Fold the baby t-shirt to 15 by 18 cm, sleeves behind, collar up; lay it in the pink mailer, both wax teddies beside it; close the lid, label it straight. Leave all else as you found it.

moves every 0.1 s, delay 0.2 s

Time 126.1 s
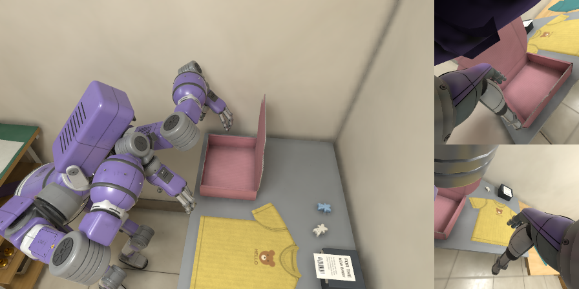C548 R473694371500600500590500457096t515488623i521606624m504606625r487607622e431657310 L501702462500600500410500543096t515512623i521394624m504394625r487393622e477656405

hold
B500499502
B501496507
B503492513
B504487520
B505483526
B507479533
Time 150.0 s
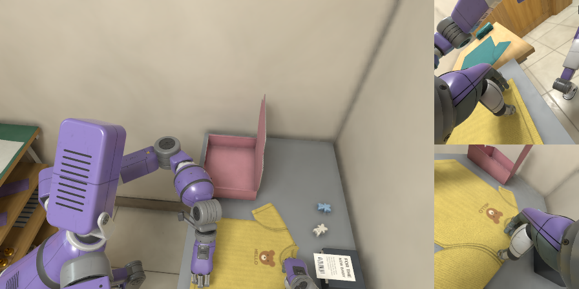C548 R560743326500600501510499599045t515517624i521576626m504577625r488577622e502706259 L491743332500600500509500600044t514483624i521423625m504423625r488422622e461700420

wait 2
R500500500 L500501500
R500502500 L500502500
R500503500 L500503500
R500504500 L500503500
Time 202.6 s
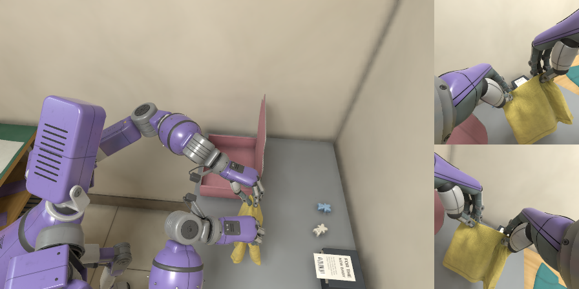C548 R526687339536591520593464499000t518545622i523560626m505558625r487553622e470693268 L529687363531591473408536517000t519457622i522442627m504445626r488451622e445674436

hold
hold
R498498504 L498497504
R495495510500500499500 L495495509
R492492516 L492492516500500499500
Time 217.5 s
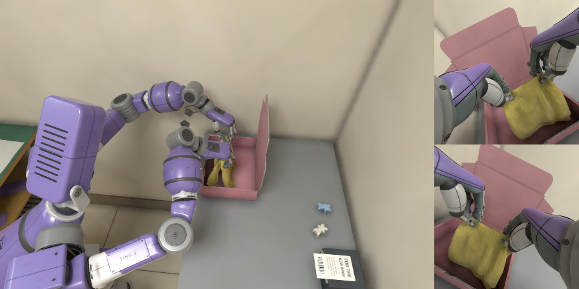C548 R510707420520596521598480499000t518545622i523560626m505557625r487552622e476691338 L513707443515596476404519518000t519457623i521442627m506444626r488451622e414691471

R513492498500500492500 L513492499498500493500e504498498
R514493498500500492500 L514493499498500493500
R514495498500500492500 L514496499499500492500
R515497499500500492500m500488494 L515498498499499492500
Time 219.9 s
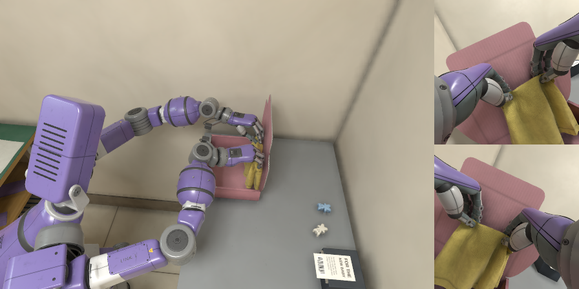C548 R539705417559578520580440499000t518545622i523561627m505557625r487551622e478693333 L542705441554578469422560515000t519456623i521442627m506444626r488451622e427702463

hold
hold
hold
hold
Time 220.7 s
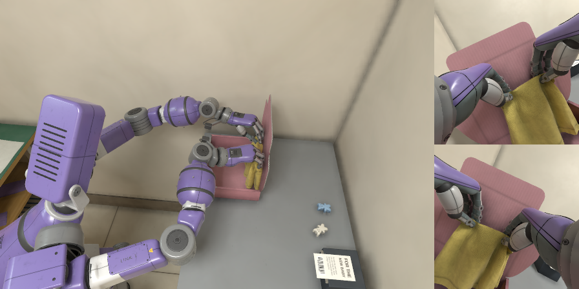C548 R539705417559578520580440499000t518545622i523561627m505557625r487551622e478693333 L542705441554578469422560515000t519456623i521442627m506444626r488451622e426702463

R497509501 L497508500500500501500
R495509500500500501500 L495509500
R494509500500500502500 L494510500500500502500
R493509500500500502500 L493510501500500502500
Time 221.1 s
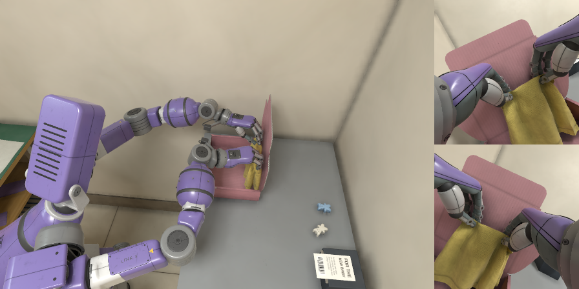C548 R538708417559578520580440500000t518545622i523561627m505557625r487551622e478695333 L541707441554579469421560515000t519456623i521442627m506444626r488451622e426703463

R492510501500500503500e501501499 L492510501500500503500
R492509501500500504500 L492508501501500503500e493498506
R491506501500500504500 L491506501501500504500
R490503501500500504500 L490503501501500505500
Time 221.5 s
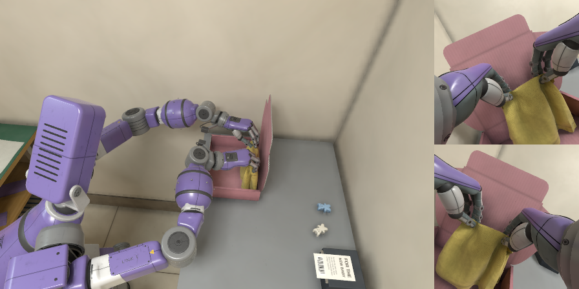C548 R535712417556581520582443500000t518545622i523561627m505557625r487551622e479696333 L538712441551581470419557515000t519456623i521442627m506444626r488451622e423704465

R489503501500500505500 L490503501501501506500
R489502501500500506500 L489501501501501506500
R489501501500500507500 L489501501501500506500
R489501502500500507500 L488501501501499506500
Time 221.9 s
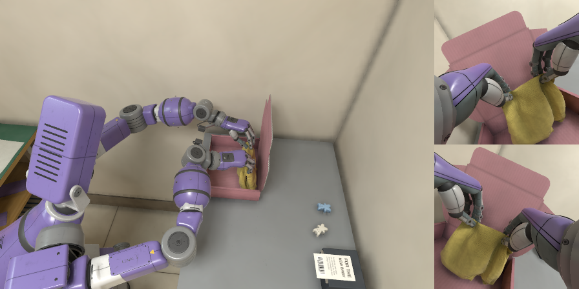C548 R531714418550584520586449499000t518545622i523561627m505557625r487551622e479696333 L534713442545584471415551516000t519456623i521442627m506444626r488451622e420702467

R489501502500500507500 L488501501501500507500
R489502501500500507500 L489502502502500507500
R489502501500500507500 L490502500502500507500
R489503501500500508500 L490503500501500508500
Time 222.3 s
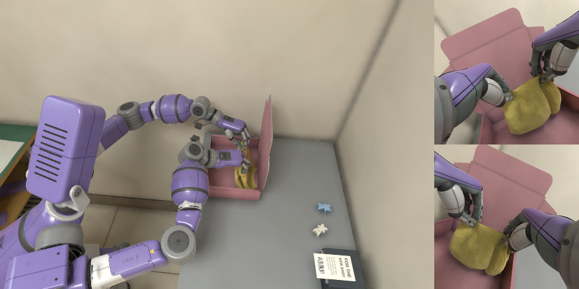C548 R525714418541589520591458499000t518545622i523561627m505557625r487551622e478696334 L528714442537589472411542516000t519456623i521442627m506444626r488451622e418700469

R490504501500500509500 L490504501501501509500
R490505501500500509500t503533480 L490505501502500509500
R491505501500500509500 L491505501502500509500
R491505501500500509500 L490505501501500509500
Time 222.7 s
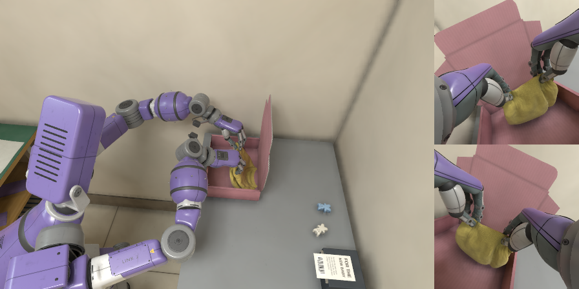C548 R521716419530593520595469499000t518545622i523560627m505557625r487551622e478697335 L523716443526593474406531518000t519456623i521442627m506444626r488451622e417698469

R491506501500500508500e500497500 L491505501501500508500
R491506501500500508500e500499501 L491506501502500508500e501493499
R492506501500500508500 L492506500502500508500
R492507501500500509500 L492506500502500508500
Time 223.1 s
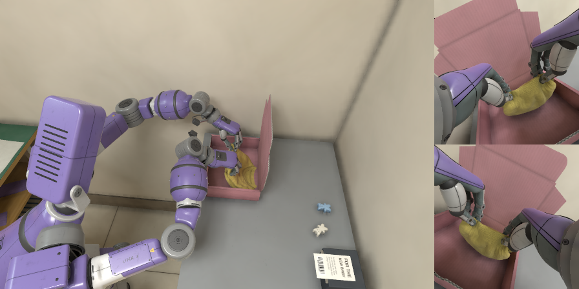C548 R516719419518596520598481499000t518545622i523560626m505557625r487551622e477697336 L519718443514596476403518518000t519456623i521442627m506444626r488451622e418696469

R493507501500500509500 L493508500502500509500
R493508501500500508500 L493508501501500509500
R493509500500500508500 L493509501501500508500
R493509501500500508500 L493509501502500508500
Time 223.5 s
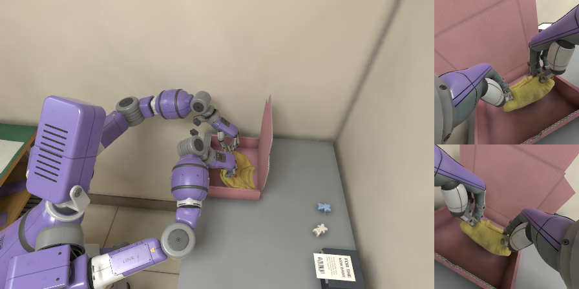C548 R512722420506598520600494499000t518545622i523560626m505557625r487551622e477698337 L515721443501598479402505518000t519456623i521442627m506444626r488451622e419694468

R494508501500500508500 L494508500502500508500
R496507500500500507500 L495507500501500506500
R497506500500500505500 L496506500501500505500
R497504501500500503500 L497505501
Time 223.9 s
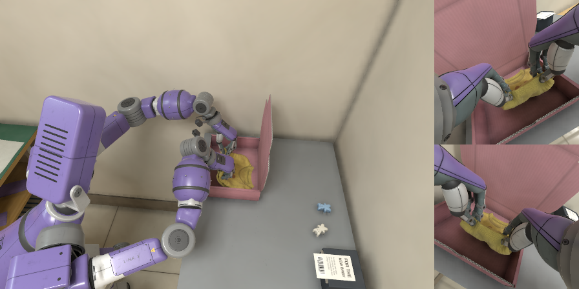C548 R509726420494598520600506499000t518544622i523560626m505557625r487551622e476700338 L512725444490598481402494518000t519457623i521442627m506445626r488452622e421693467

R498502500 L499502500500500502500
L500501500500500501500
hold
hold
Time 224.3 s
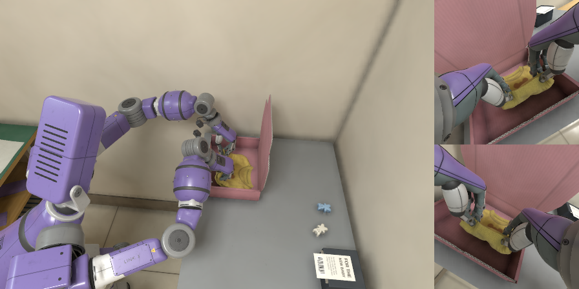C548 R508727420491597520600510499000t518544622i523560626m505557625r487551622e476701339 L511727444486597481402489518000t519457623i521442627m506445626r488452622e422693467

hold
L500499500
hold
hold
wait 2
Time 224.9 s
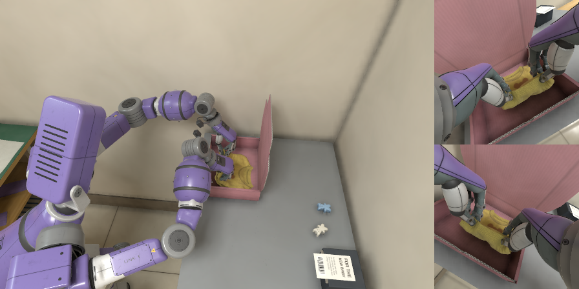C548 R508727420491597520600510499000t518544622i523560626m505557625r487551622e476701339 L511727444486597482402490518000t519457623i521442627m506445626r488452622e422693466

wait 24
R499502500500500502500 L499502500500500501500
R498503501500500503500 L498503500500500502500
R497505501500500504500e500498499 L497505500501500504500
R496506500500500505500e500498498 L496506500501500505500
R496507500501500506500e501498498 L496507500501500506500
R496508501501500506500e501498499 L496508501501500506500
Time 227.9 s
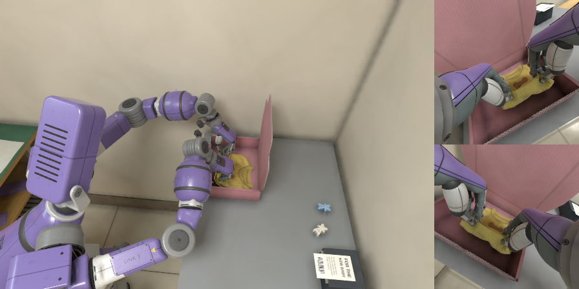C548 R507728420487597520599513499000t518544622i523560626m505557625r487551622e476701339 L510728444483597482403487518000t519457623i521442627m506445626r488452622e422693466

R497507500500500505500 L496508501501500506500
R497507500500500505500 L496507500501500505500
R496508500500500505500 L497507500501500505500
R497508501500500505500e500499500 L497508500501500504500
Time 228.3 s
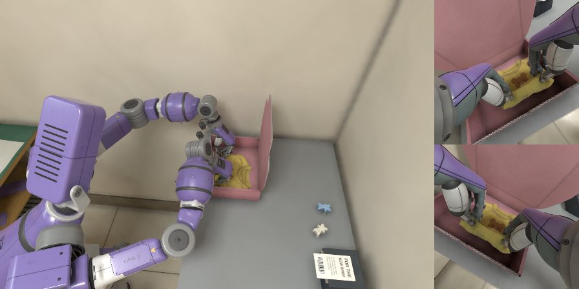C548 R505731420479596521598521499000t518544623i523560626m505557625r487551622e476700338 L508731444475595483404478517000t519457623i521442627m506445626r488452622e424693465

R497508501500500505500e500497499 L497508500501500504500
R498507500500500504500e500499499 L497508501501500504500
R498507500500500504500e500501500 L498507500501500504500
R498507500500500503500 L498507500501500504500
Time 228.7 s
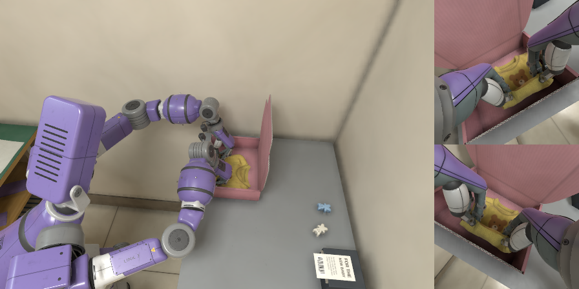C548 R503735421472594521596529499000t518544623i523560626m505556625r487551622e476701338 L506734444469594485406472517000t519457623i521442627m506445626r488452622e426694464

R498505500500500502500 L498505500
R499503500500500502500 L499503500500500501500
R500502500 L499502500500500501500
L500501500
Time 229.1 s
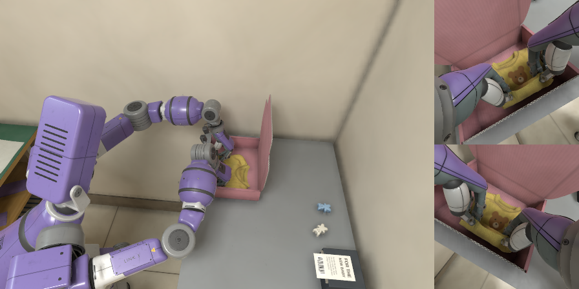C548 R502737420468592521594533499000t518544623i523559626m505556625r487551622e476701338 L505737444464592486407467517000t519457623i521442627m506445626r488452622e427694463

hold
hold
R501500500 L502501500
R503501500 L503501500
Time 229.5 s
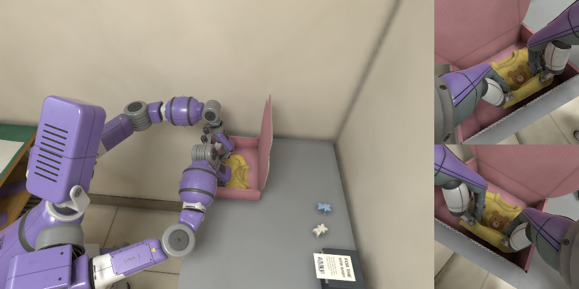C548 R502738420467592521594534499000t518544623i523559626m505556625r487551622e476702338 L505737444463592486408466517000t519457623i521442627m506445626r488452622e427694463

R504501500 L504502499
R504502500 L504502499
R504502499 L504502499
R503502499 L504501500
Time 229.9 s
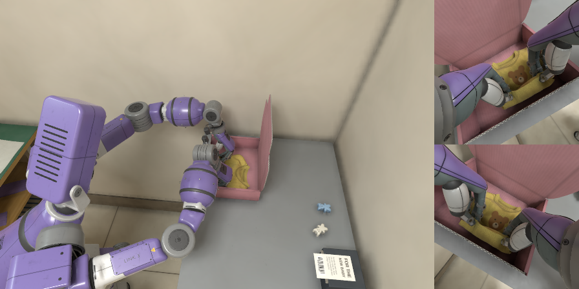C548 R503738420467592521594534499000t518544623i523559626m505556625r487551622e476702339 L506738444463592486408466517000t519457623i521442627m506445626r488452622e428694462

R502501500
R501500500
hold
hold
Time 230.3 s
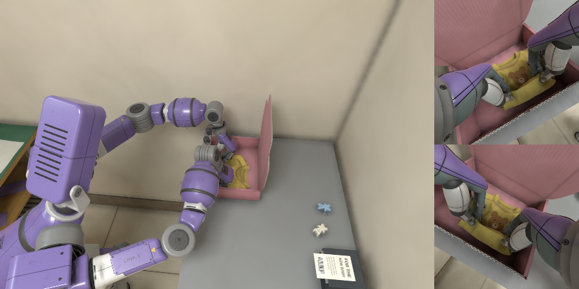C548 R505739420467592521594534499000t518544623i523559626m505556625r487551622e476702339 L507738444463592486408466517000t519457623i521442627m506445626r488452622e430695461

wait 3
Rt502529484i497476489m500490495r500501500 Lt501470483i498526488m499511493r500499500
R501500500t500513494i498486495m500495498r500503500 L501500500t499486494i499515494m498505496r499495500
Rt498497501i499495499m500499500r500506500 Lt497502500i500504498m498500499r500492500
Rt498493502i500497499m500501500 Lt496506502i499502499m499499500r500492500
Rt498493502i499497499 Lt496507502i500502499m500499500r500495500
Rt498495501i499497499 Lt497505501i500501499
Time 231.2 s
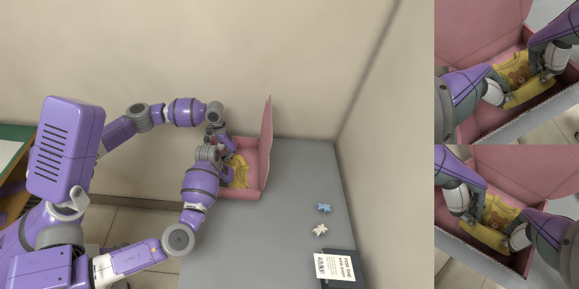C548 R505739420467592521594534499000t517543623i522559626m504557625r487553622e476702339 L508738444463592486408466517000t518457623i521442627m504444625r487448621e430695460

Rt498495500i499500499m500502500r500503500 Lt498506500i500498499m500497499r500497500
R501499500t499497500i499500499m500501500r500501500 L501499500t498502500i500499500m500500499r500499500
Rt499494499i500504499m500504500r500505500 Lt499505499i500495500m500496500r500496500
R501498500t500499499i500502500m500501500r500502500e500496499 L501499500t501500499i500498500m500499500r500498500
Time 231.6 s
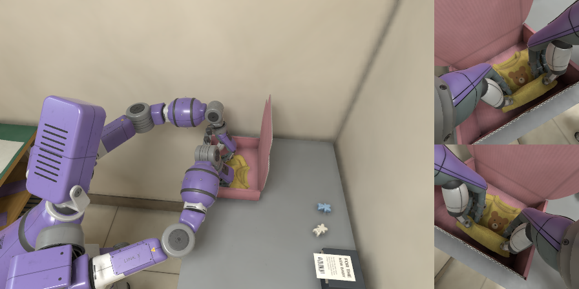C548 R505739420467592521594534499008t515534625i521557625m504558625r487557622e476702339 L508738444463592486408466517007t515465625i521444625m504443625r487443621e430695460

R502498500t501498500i501506501m500505500r500505500e500495499 L502498499t501503500i500495500m500495501r500494500
R502498499t501500500i500504501m500503500e501495499 L502498499t501500500i500498500m500498500r500498500
R502499500t501497500i500506500m500505500r500505500 L502498500t501504500i500494500m500494500r500494500
R502497500t501500500i500501500m500501500r500501500 L502497501t501500500i500499500m500499500r500499500
